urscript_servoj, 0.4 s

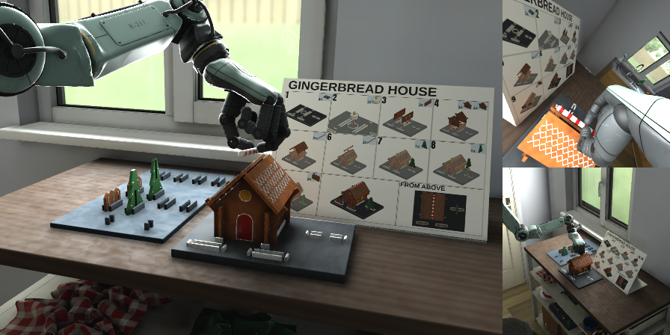R joints 16 22 83 -40 -96 65, 582 -283 156, -10 -6 -99, -1 -100 6, 0, tips 23 43 129, 25 66 130, 8 54 76, -13 52 67. Torso joints 837. Base. Camera -195 -501 351, 93 27 -26, 28 -96 2
servoj([0.2828, 0.3865, 1.4404, -0.7025, -1.6684, 1.1415])
rq_move(255)
set_thumb([0.023, 0.043, 0.129])
set_index([0.025, 0.066, 0.130])
set_middle([0.008, 0.054, 0.076])
set_ring([-0.013, 0.052, 0.067])
set_torso([0.837])
set_base([0.000, 0.000, 0.0000])

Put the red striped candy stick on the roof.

servoj([0.2910, 0.3586, 1.4497, -0.6834, -1.6117, 1.1736])
set_thumb([0.024, 0.051, 0.125])
set_index([0.026, 0.058, 0.126])
set_ring([-0.013, 0.052, 0.068])
set_base([0.000, 0.000, 0.0003])
